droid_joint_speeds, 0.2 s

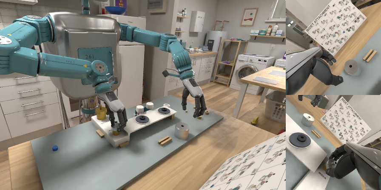R joints 82 38 -103 116 32 -76 94, 474 -131 85, 3 0 -100, 100 -4 3, 30, tips 14 24 124, 25 67 125, 6 71 125. L joints 87 27 -96 72 61 -48 43, 640 133 126, 2 0 -100, -97 26 -2, 52, tips 15 -13 125, 24 -80 126, 6 -80 125. Torso joints 373. Base. Camera 898 -439 436, -63 67 -39, 71 70 5

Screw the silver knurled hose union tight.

[-0.01, -0.01, 0.01, 0.00, 0.00, -0.03, 0.03, 0.84, -0.006, -0.033, 0.019, 0.004, 0.014, 0.007, -0.005, 0.013, 0.006, 0.00, 0.00, 0.00, 0.00, 0.00, 0.00, 0.00, 0.45, 0.000, 0.000, 0.000, 0.000, 0.000, 0.000, 0.000, 0.000, 0.000, 0.000, 0.000, 0.000, 0.00]
